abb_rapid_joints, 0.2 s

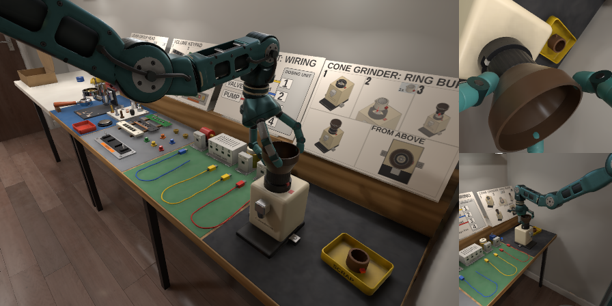R joints 5 46 52 4 -100 82, 615 -123 1036, 3 -58 -81, 6 -81 58, 81, tips 0 -49 152, 43 25 152, -42 24 152. Torso joints 835. Base. Camera 167 -449 1355, 57 65 -49, 75 -67 -1
MoveAbsJ [4.9,46.4,52.3,4.3,-99.9,82.2], vmax, fine, tool0;
g_MoveTo 80.6;
Set_thumb [0.0,-48.5,152.0];
Set_index [42.6,24.6,152.3];
Set_middle [-41.6,24.0,152.2];
Set_torso [835.2];
Set_base [0.0,0.0,0.0];

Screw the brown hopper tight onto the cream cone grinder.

MoveAbsJ [4.8,53.4,38.1,4.0,-90.9,98.3], vmax, fine, tool0;
g_MoveTo 66.0;
Set_thumb [0.0,-27.2,147.5];
Set_index [14.8,6.7,144.3];
Set_middle [-16.1,9.8,145.0];
Set_base [0.1,0.0,0.0];
